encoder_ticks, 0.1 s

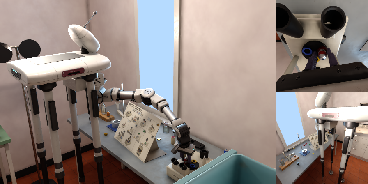R joints 51 95 113 57 85 80 58, 442 -631 100, 24 6 -97, -25 97 0, 33. Torso joints 671. Base. Camera -631 -1577 1026, 58 75 -33, 78 -62 -3
2624,3129,3337,2700,3016,2964,2711,33,671,0,0,2048

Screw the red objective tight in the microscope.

2577,3111,3289,2704,2971,2935,2758,33,671,0,0,2048
